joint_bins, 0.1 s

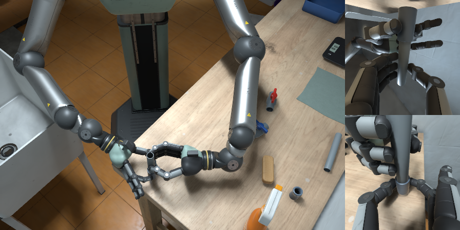R joints 36 32 -49 87 -31 -3 131, 660 1 40, 49 78 -40, 86 -51 5, 21, tips 0 -20 144, 23 84 143, 0 18 146, -23 83 143. L joints 63 23 -78 43 -33 69 -54, 661 11 112, -5 -100 1, 100 -5 0, 17, tips 0 18 145, 23 -16 147, 0 -16 147, -23 -16 146. Torso joints 777. Camera 1068 32 940, -57 5 -82, 9 100 0

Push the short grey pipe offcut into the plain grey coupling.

128 128 128 127 129 129 127 12 128 128 128 128 128 128 128 128 128 128 128 128 128 127 127 126 129 129 128 3 128 128 128 128 128 128 128 128 128 128 128 128 128
